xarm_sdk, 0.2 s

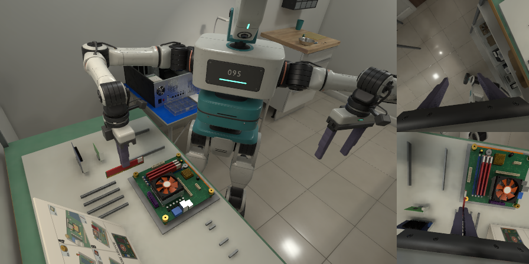R 468 -294 122, 1 0 -100, 65 76 1, 3. L 299 368 199, 0 0 -100, 45 -89 0, 90. Base. Camera 950 28 703, -77 -13 -63, -23 97 7
right.set_servo_cartesian([468.4, -294.1, 121.5, 179.7, 0.4, 139.7])
right.set_gripper_position(23)
left.set_servo_cartesian([299.2, 367.9, 198.7, -179.9, -0.2, 26.6])
left.set_gripper_position(595)
base.move(0.0, 0.0, 0.0)

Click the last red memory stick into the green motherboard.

right.set_servo_cartesian([441.7, -255.5, 120.5, 179.7, -0.1, 139.7])
right.set_gripper_position(3)
left.set_servo_cartesian([299.0, 368.2, 198.7, -179.9, -0.2, 26.6])
base.move(0.0, -0.1, 0.0)
